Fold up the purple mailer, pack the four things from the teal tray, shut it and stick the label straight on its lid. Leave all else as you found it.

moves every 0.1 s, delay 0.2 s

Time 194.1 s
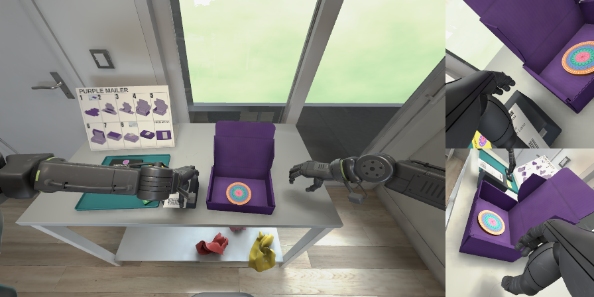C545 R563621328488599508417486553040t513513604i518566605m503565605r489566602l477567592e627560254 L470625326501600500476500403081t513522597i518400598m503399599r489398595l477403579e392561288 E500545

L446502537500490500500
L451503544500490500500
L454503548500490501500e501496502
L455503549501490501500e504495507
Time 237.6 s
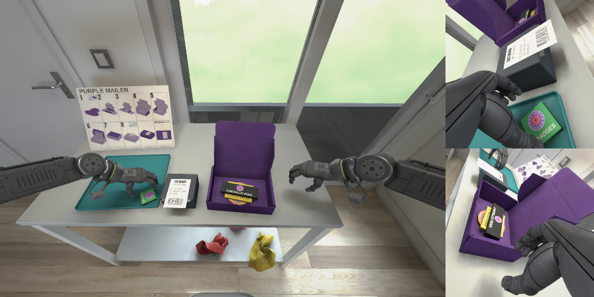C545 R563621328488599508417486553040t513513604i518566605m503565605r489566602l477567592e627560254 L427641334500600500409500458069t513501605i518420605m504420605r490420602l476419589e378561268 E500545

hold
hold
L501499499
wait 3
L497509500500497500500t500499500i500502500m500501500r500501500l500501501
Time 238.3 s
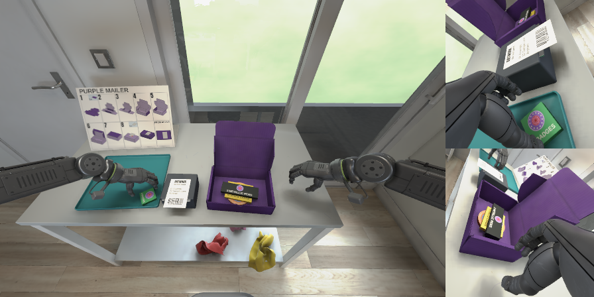C545 R563621328488599508417486553040t513513604i518566605m503565605r489566602l477567592e627560254 L427641334500600500410500457069t513501605i518420605m504420605r490420602l476419589e378561268 E500545

L494519501500494500500t500495501i500503501
L493525501500494500500t500499500i500501500e504508507
L495524501500495500500t500495500i500503500m500502500e505507509
L497521501t500489500i500506500m500503500
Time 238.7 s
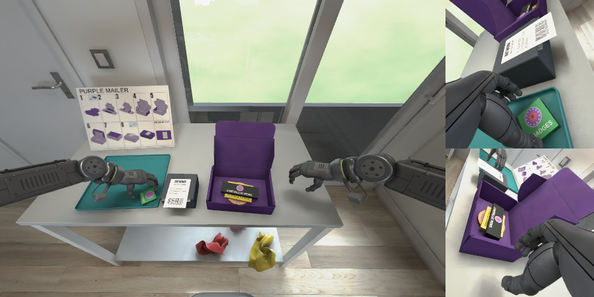C545 R563621328488599508417486553040t513513604i518566605m503565605r489566602l477567592e627560254 L426645335500600499411500454065t513499605i518422606m504421605r490420602l476419590e378563268 E500545

L499517500501498500500t500502500i500499500m499500500
L500511499m500499500
Lt500507499
hold
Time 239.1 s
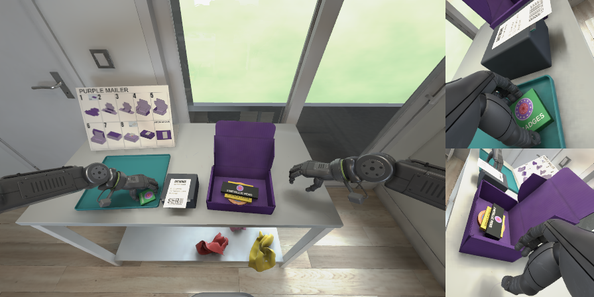C545 R563621328488599508417486553040t513513604i518566605m503565605r489566602l477567592e627560254 L425652335500600500413500451059t513495605i518424606m503422605r490420602l476420590e380565270 E500545

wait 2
Lt500497500i500501500m500503500r500502500l500502501
Lt500491500i500507500m500508500r500508500l501508502
Lt500493500i500511500m500511500r500512500l500510502
Lt500495500m500505500r500506500l500507501
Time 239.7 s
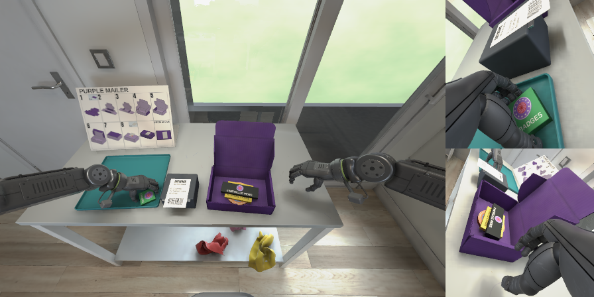C545 R563621328488599508417486553040t513513604i518566605m503565605r489566602l477567592e627560254 L425653335500600500413500450064t513498604i518422606m503422605r490421602l476421590e380566271 E500545

Lt500501500i500503500r500505500l500503500
Lt500491500r499500500l500502500
Lt501482499i500504500m500503500r500501500
Lt501475497i499508499m500505499r500502500
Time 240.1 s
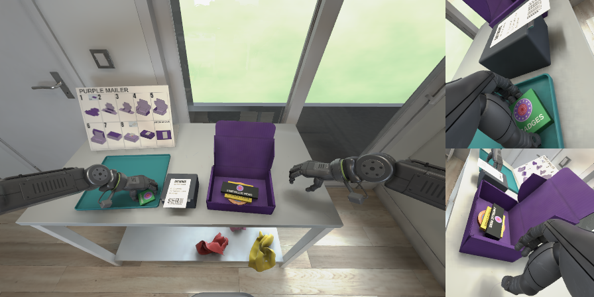C545 R563621328488599508417486553040t513513604i518566605m503565605r489566602l477567592e627560254 L425653335500600500413500450053t513495604i518430606m503429605r490430602l477430592e380566271 E500545

Lt501478497i499510499
Lt500478497i500512499m500508499l500501500
hold
hold
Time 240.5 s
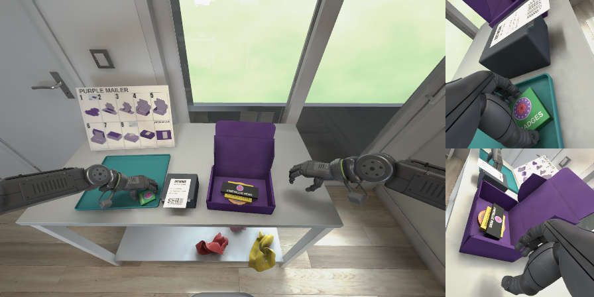C545 R563621328488599508417486553040t513513604i518566605m503565605r489566602l477567592e627560254 L425653335500600500413500450050t513491605i518429605m503429605r489429602l477432592e380566271 E500545

L500499499
L500494499
L500486499
L500472499
L501459499
L502450499500499500500
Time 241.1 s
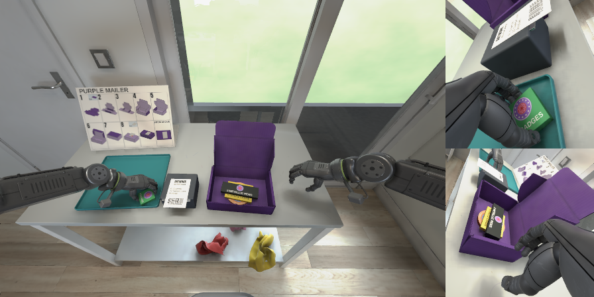C545 R563621328488599508417486553040t513513604i518566605m503565605r489566602l477567592e628560254 L425651335500600500413500450050t513491605i518429605m503429605r489429602l477432592e379565270 E500545

L507448498500497500500
Re500501501 L520454495500492500500e496481491
L536463491499487500500t499478496m500507499e499483498
L549476487499482500500e502490506
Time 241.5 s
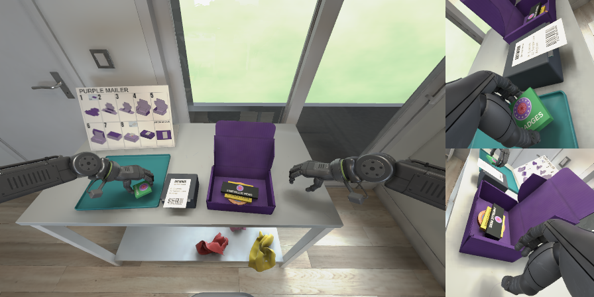C545 R563621328488599508417486553040t513513604i518566605m503565605r489566602l477567592e628560254 L426635335500600500414500449050t513491605i518429605m503429605r489429602l477432592e376559265 E500545

L556486485499479500500
L561493485500479500500
L563496487501480499500
L565498489501482498500
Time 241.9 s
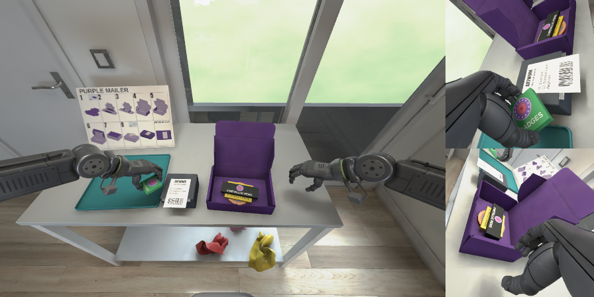C545 R563621328488599508417486553040t513513604i518566605m503565605r489566602l477567592e627560254 L440626331499600499425498434050t513491605i518429605m503429605r489429602l477432592e377555266 E500545

L565499492501484498500
L566501493501487499500e541512553
L566502493501489499500e548512553
L566502493501490499500
